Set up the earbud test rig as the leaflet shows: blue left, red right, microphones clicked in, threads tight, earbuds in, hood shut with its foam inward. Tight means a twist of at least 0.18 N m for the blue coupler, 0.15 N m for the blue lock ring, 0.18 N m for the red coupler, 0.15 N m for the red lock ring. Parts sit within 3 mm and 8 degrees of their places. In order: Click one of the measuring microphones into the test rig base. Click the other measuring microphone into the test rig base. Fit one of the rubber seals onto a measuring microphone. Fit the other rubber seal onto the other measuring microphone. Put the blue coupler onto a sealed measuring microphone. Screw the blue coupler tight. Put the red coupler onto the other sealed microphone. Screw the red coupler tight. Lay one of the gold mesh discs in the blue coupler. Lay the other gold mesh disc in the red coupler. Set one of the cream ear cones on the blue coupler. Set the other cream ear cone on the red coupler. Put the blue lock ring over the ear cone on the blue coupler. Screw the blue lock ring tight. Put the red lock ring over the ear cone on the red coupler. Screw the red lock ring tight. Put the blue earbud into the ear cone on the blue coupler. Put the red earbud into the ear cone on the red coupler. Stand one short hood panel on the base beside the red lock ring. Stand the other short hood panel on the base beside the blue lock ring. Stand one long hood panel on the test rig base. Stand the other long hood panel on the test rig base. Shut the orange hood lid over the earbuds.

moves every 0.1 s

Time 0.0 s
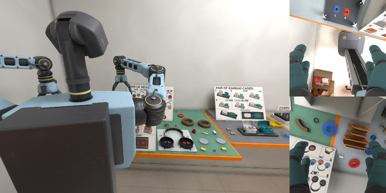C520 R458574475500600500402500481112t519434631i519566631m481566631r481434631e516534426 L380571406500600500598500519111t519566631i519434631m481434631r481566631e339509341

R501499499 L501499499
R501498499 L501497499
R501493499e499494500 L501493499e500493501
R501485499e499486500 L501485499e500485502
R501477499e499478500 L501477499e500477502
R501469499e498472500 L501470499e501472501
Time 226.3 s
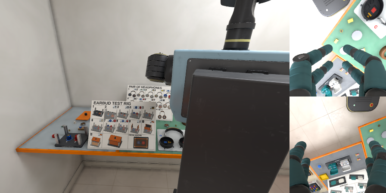C520 R675552376499600500409499542112t519434631i519566631m481566631r481434631e682517304 L610583404502600502443499582018t519517631i519483631m481483631r481517631e540540438

hold
hold
hold
hold
hold
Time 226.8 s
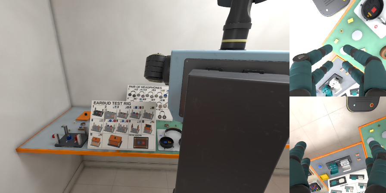C520 R674551376500600500409500542112t519434631i519566631m481566631r481434631e682517303 L609583405502600502443500582018t519517631i519483631m481483631r481517631e541540438

hold
hold
hold
L498507498500507500500
L499516498500516500500
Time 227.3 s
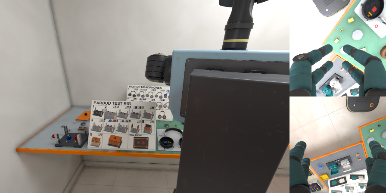C520 R674551376500600500409500542112t519434631i519566631m481566631r481434631e682517303 L609583405502600502444500583018t519517631i519483631m481483631r481517631e541540438

R501500499 L500530498500529500500
L499541498500540500500
L498549498499548500500
L497553498499553500500
L497555497500555500500
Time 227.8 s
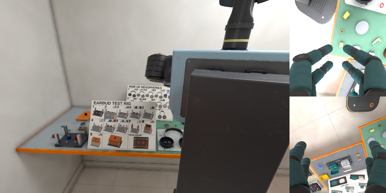C520 R675551376500600500409500542112t519434631i519566631m481566631r481434631e682517303 L609598405502600500492500600018t519517631i519483631m481483631r481517631e539543437

L497556497500556500500
L497556497500556501500
L498556497500556501500
L498554497501554501500
L497551497501550500500
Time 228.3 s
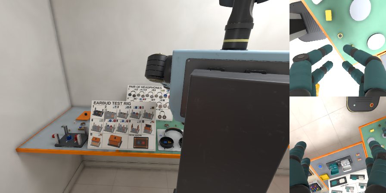C520 R675551376500600500409500542112t519434631i519566631m481566631r481434631e682517303 L608621405500600499563501578018t519517631i519483631m481483631r481517631e540547434

L498543498501538500500
L498534498501524500500
L499521498
hold
hold
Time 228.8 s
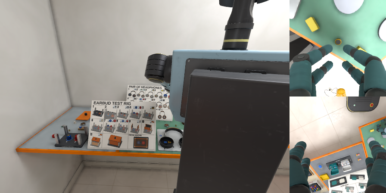C520 R675551376500600500409500542112t519434631i519566631m481566631r481434631e682517303 L608634405500600500586500552018t519517631i519483631m481483631r481517631e542551432

hold
hold
L500508499
L501516500499500500500
L501522500
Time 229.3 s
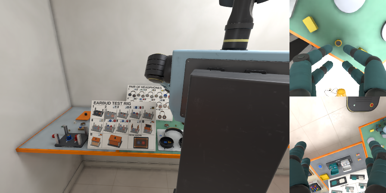C520 R675551376500600500409500542112t519434631i519566631m481566631r481434631e682517303 L608637405500600500586500552018t519517631i519483631m481483631r481517631e542552431

L501522500
L501516499
hold
L499503498
hold
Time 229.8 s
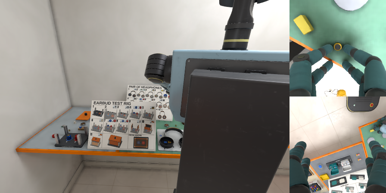C520 R675551376500600500409500542112t519434631i519566631m481566631r481434631e682517303 L608642405499600500586501552018t519517631i519483631m481483631r481517631e543554428

hold
hold
Lt500495500i500505500m500505500r500495500
hold
Lt500495500i500505500m500505500r500495500
Lt500495500i500505500m500505500r500495500
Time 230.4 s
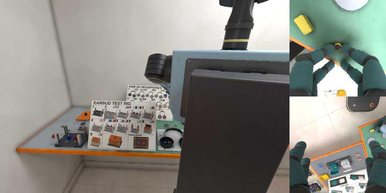C520 R675551376500600500409500542112t519434631i519566631m481566631r481434631e682517303 L608642405500600500586501552010t519513631i519487631m481487631r481513631e543554428

Lt500497500i500505500m500505500r500495500
Lt500501500i500500499m500505500r500495500
Li500500499m500505500r500495500
Lt500499500i500503499m500503500r500497500
Lt500493498i500510497m500506497r500493497
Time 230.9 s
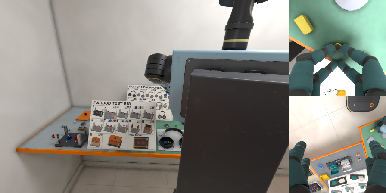C520 R675551376500600500409500542112t519434631i519566631m481566631r481434631e682517303 L608642405500600500586501552008t519512631i519488631m481493631r481507632e543554428

Li500511496m500507496r500493496
Lt500493497m500507496r500493496
Lt500495498i500508497m500507496r500493496
Lt500495498i500509497m500509496r500491496
Li500510496m500510495r500490495
Lt500494497i500511495m500511495r500489495
Lt500493497i500512494m500512494r500488494
Lt500492497i500513494m500513494r500487494
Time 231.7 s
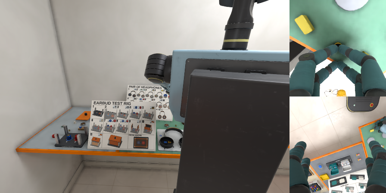C520 R675551376500600500409500542112t519434631i519566631m481566631r481434631e682517303 L608642404499600500586501552000t519508630i519493630m481494630r481505630e543554428

L499499499t500491496i500515493m500514493r500486493
L499496499t500490496i500516492m500516492r500485492
L499490499t500489495i500517491m500517491r500483491
L499482499
L499469499
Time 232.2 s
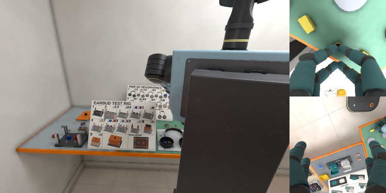C520 R675552376500600500409500542112t519434631i519566631m481566631r481434631e682517303 L608639405500600500586500552000t518508630i519493630m481494630r481505630e543553429

L499457499
L500448499
L500445499
L500444499
L500445499
